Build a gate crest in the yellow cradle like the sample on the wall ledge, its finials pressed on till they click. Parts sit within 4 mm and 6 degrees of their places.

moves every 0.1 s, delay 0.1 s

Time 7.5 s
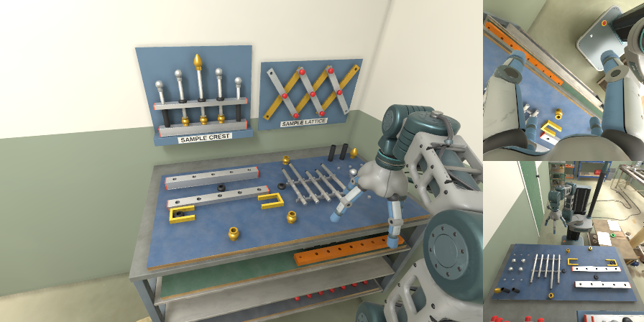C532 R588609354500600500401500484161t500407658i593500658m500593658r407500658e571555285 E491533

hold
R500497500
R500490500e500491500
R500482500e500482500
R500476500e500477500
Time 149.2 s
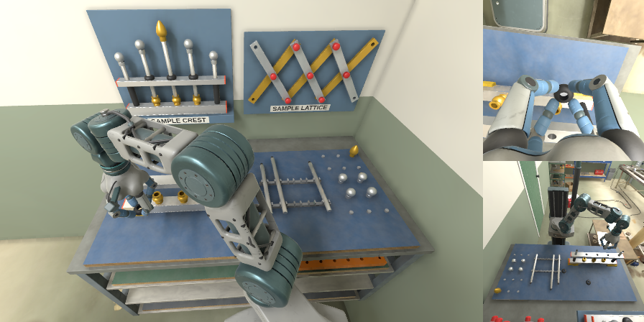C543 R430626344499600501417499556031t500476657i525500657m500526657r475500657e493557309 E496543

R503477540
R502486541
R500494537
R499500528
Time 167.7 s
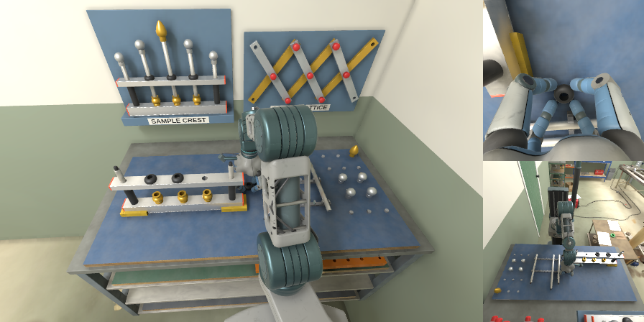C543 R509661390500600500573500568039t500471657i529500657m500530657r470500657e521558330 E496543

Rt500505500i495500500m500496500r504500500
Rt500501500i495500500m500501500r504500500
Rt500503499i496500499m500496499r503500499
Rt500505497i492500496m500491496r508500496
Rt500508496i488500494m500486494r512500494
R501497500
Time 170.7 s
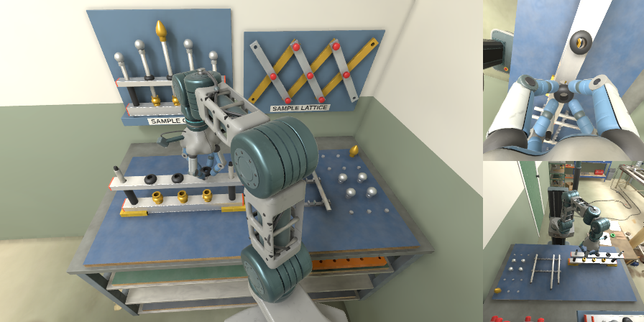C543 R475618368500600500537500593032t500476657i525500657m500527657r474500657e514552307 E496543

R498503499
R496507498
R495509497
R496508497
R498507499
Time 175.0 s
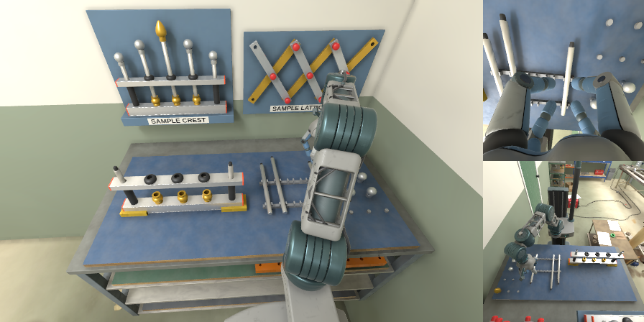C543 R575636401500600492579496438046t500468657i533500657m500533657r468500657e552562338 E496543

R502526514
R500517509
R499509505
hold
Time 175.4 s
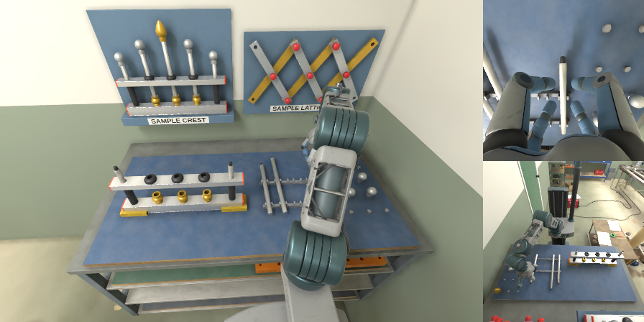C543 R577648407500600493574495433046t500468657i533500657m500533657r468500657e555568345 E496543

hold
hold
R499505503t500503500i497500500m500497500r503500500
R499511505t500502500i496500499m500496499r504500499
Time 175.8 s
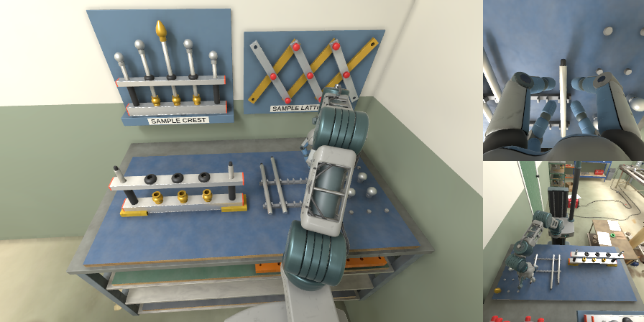C543 R577649408500600493575495434046t500468657i532500657m500533657r468500657e555568345 E496543

R498517508t500502500i497500500m500497500r502500500
R498519510t500501500i497500499m500496499r503500499
R499518509t500499501i501500501m500501501r499500501
R500514507t500502499i497500499m500496499r504500499
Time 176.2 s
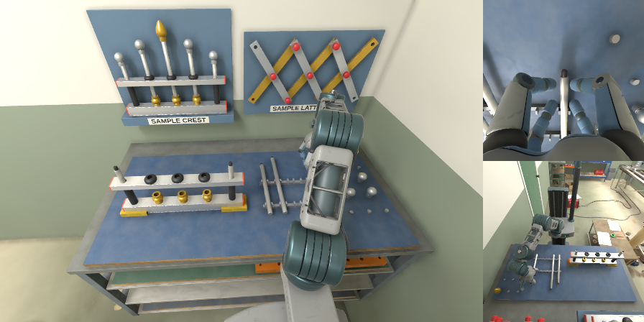C543 R576657411500600493575495434040t500470657i529500657m500529657r471500657e555572350 E496543

R500507504t500499501i502500501m500501501r499500501
R499502501500500499500t500503499i496500499m500495499r504500499
Rt500500501i501500501m500502501r498500501
hold
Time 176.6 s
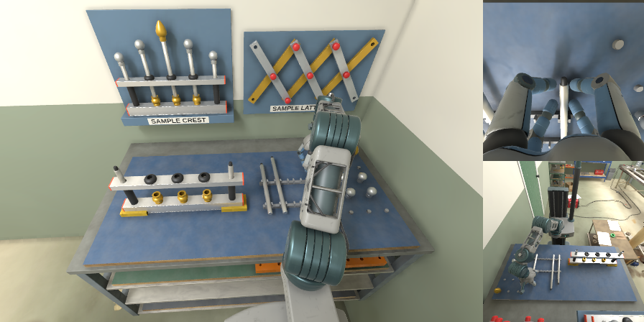C543 R576659412501600493575495434037t500471657i528500657m500527657r473500657e555574351 E496543

Rt500504501i497500501m500496501r503500501
Rt500505500i496500500m500495500
Rt500506500i495500500r505500500
Rt500506500i495500500m500499500r506500500
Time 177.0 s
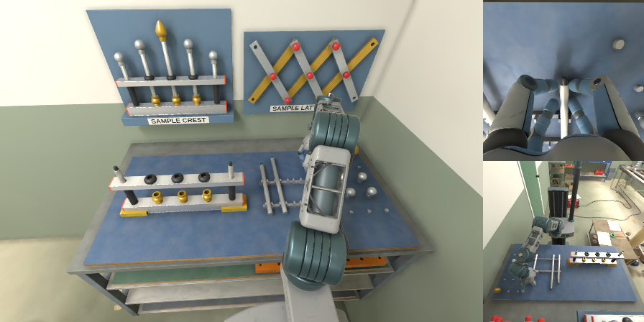C543 R576659412501600493575495434031t500475658i526500657m500525658r474500658e555574351 E496543

Rt500506500i495500500r506500500
Rt500501500i495500500r505500500
Rt500502499i498500499m500498499r502500499
Rt500512494i484500492m500482492r516500492
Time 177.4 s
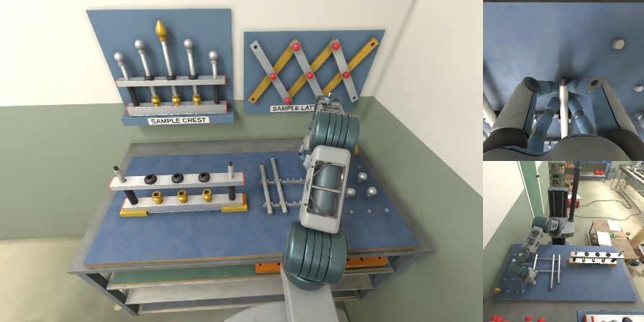C543 R576659412501600493575495434028t500478658i523500658m500525658r479500658e555574351 E496543

Rt500522488i470500482m500468482r530500482
Rt500528483i460500472m500461473r538500472
R500498500t500526484i462500473m500462474r537500474
R500493500r536500474
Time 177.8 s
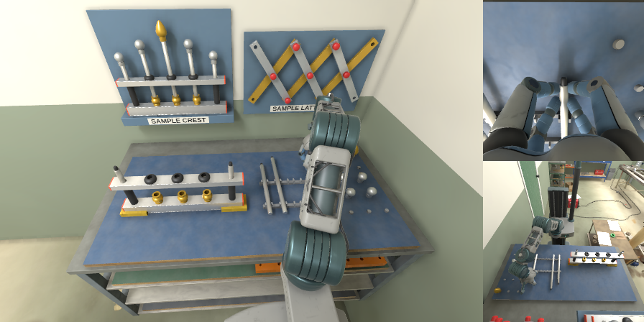C543 R576659412501600493575494434021t500481656i521500657m500521657r482500656e555574351 E496543

R500486500
R500480500i463500474
R500477500
R500479500
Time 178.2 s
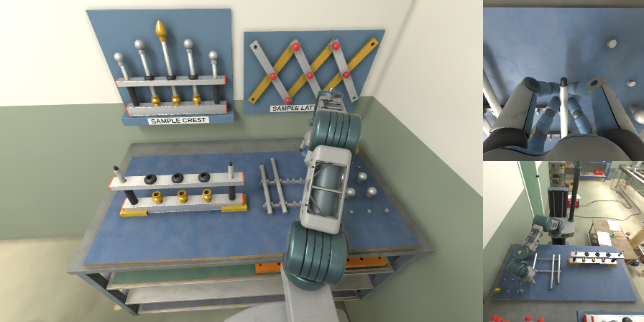C543 R576651412501600493575495434021t500481656i520500657m500521657r482500656e555572349 E496543

R499481498
R493482493500499501500
R486482487500498502500
R477481480500497504500
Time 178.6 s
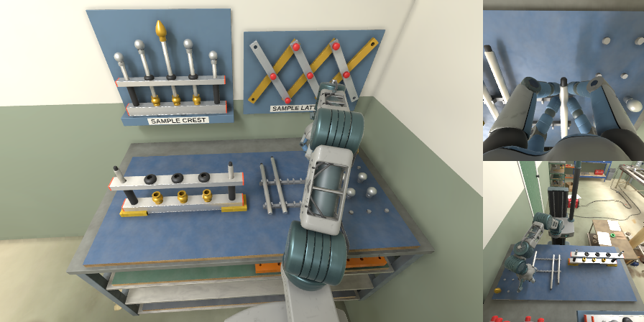C543 R574645411500600494575496434021t500481656i520500657m500521657r482500656e554569347 E496543

R471479475501496506500
R466477471502495507500
R462476469502494508500
R459476469503493510500
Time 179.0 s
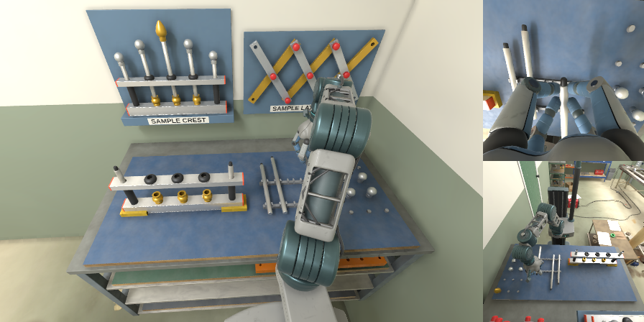C543 R561636400493600497579504439021t500481656i520500657m500521657r482500656e549561336 E496543

R459476470504492511500
R460476471505492511500t500524486m501463475
R459476471505491512500
R458476473506490513500
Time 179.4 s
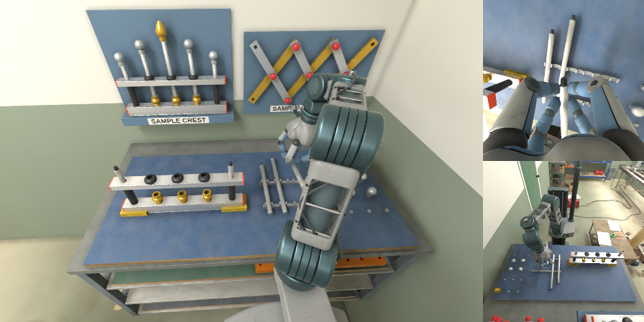C543 R543625388479598503584519450021t500481656i520500657m500521657r482500656e545554322 E496543

R459476474507489513500
R459476475508489513500
R458475477508489513500e501497479
R459475479509489513500e506498478
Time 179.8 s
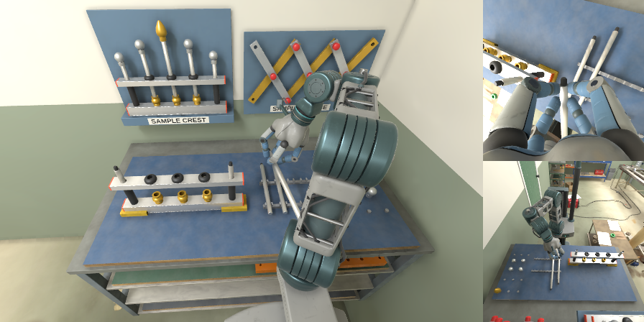C543 R526614378462592510586539466021t500481656i520500657m500521657r482500656e543551311 E496543

R461476480510489513500e511499476
R462476481510489513500e513500476
R462475483511489513500e514500478
R462475485511489512500i462500473m501463475e515501479
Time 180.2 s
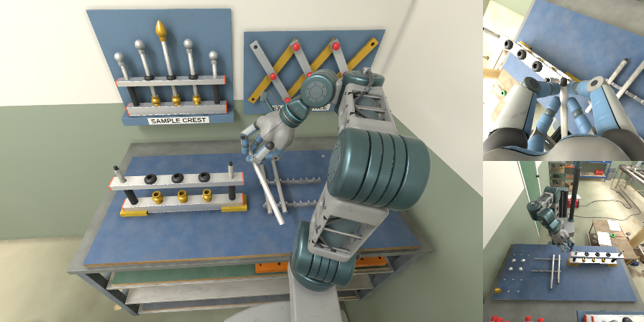C543 R508604370445582516581557487021t500481656i520500657m500521657r482500656e545551300 E496543

R462475486512489512500m501463475e516502480
R462475487512490512500m501463475e512502482
R462475488512491512500m501463475
R461475489513491512500m501463475
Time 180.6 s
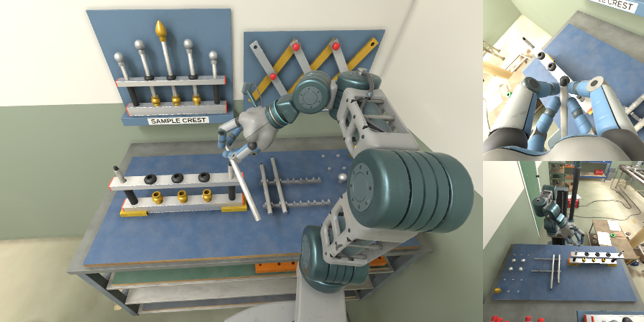C543 R492593364431569520572569509021t500481656i520500657m500521657r482500656e550551292 E496543

R460474490514491512500m501463475
R460473491514492511500m501463475
R459473492513492511500m502463475
R457473493513492512500m502463475
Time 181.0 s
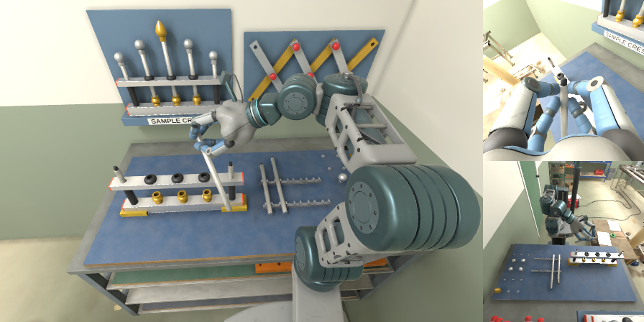C543 R475582360418553523557575532021t500481656i520500657m500521657r482500656e549552286 E496543

R456472495514493512500m502463474
R455471498513494511500m502463474
R454471501513495511500m502463474
R454473505512495511500m502463474
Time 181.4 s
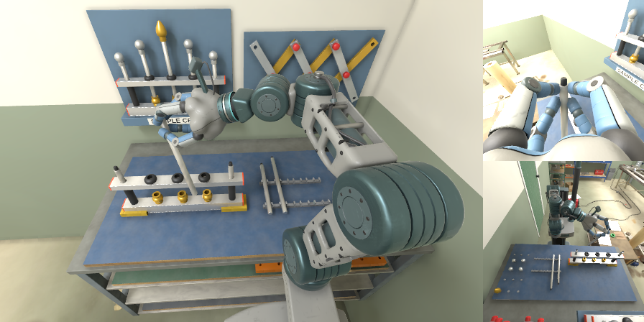C543 R455570358409535522541575552021t500481656i520500657m500521656r482500656e545552287 E496543

R456476507510496509500m502463474
R462482510508497507500m502463474
R469489512506498506500m502463474
R479499511505499505500m502463474
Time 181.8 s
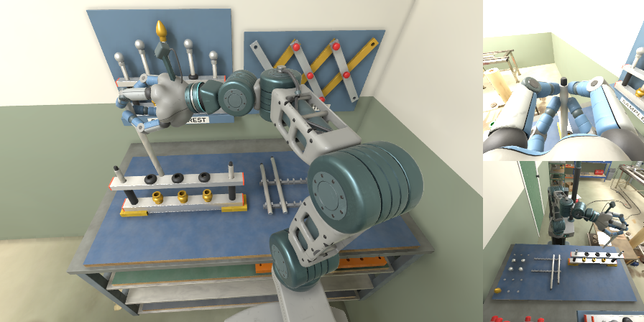C543 R438561361404521520529571564021t500481656i520500657m500521656r482500656e539551293 E496543

R487507509503500503500m502463474
R494511505502500502500t501523486i462500472m502463474
R498512502m502463474
R501509500m502463474
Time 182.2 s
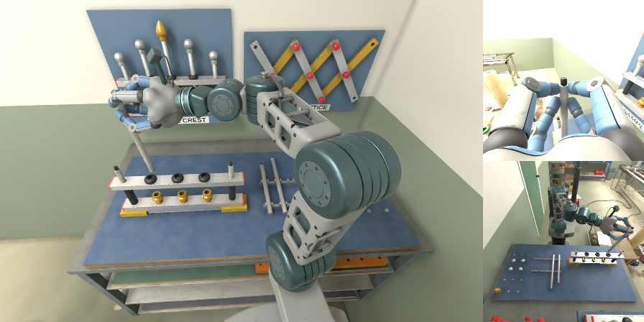C543 R433564364403516520525570567021t500481656i520500657m500521656r482500656e535551298 E496543

Rm502463475
Rm502463475
Rt501523487m502463475
Rm502463475
R499499500500500502500m502463475
R499499501500500503500m502463475
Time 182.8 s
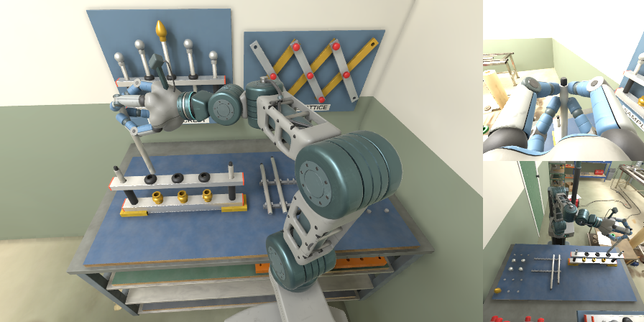C543 R433565364403516520525570567021t500481656i520500657m500521657r482500656e535551298 E496543

R499500500500500504500m502463475
R499501500501500505500t501523487m502463475
R499504500501500504500t501523487m502463475
R500508500t501523487m502463474
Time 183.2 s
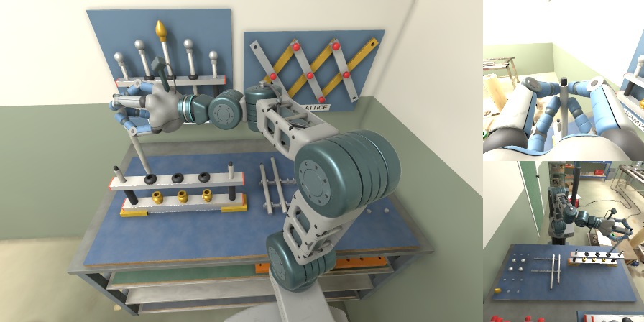C543 R432565364403510520521571567021t500481656i520500657m500521657r482500656e535551299 E496543

Rt501523487m503463474
Rt501523487m503463474
R500500500t501523487m503463474
Rt501523487m503463474
Rt501523487m503463474
R500503500t501523487m503463475
